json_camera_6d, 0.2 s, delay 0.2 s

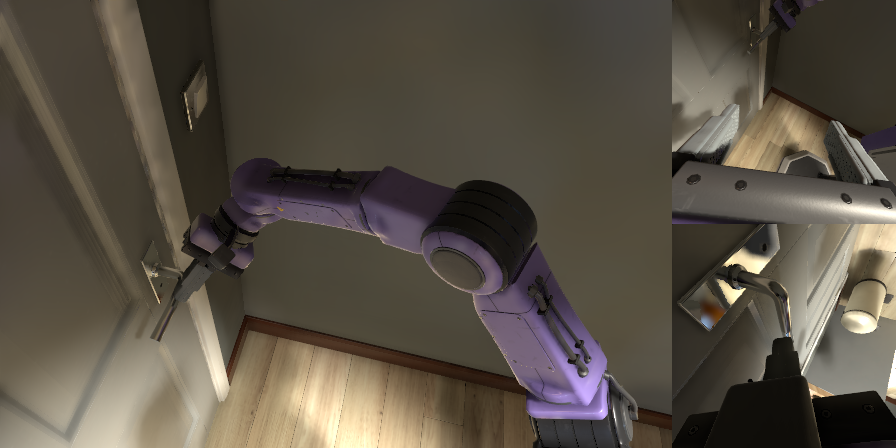R -236 103 786, -63 72 29, 76 48 44, 0. L -67 308 334, -14 -24 96, 99 -7 13, 94. Camera 1784, 10 -57 -82
{"right": {"position": [-0.236, 0.103, 0.786], "rotation": [-0.179, -0.500, 0.848, 0.757, 0.481, 0.443], "gripper": 0.000}, "left": {"position": [-0.067, 0.308, 0.334], "rotation": [-0.033, -0.968, -0.248, 0.990, -0.067, 0.128], "gripper": 0.094}}

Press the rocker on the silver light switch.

{"right": {"position": [-0.192, 0.002, 0.780], "rotation": [-0.086, -0.680, 0.728, 0.723, 0.460, 0.516], "gripper": 0.000}, "left": {"position": [-0.067, 0.309, 0.333], "rotation": [-0.034, -0.968, -0.249, 0.989, -0.068, 0.129], "gripper": 0.094}}
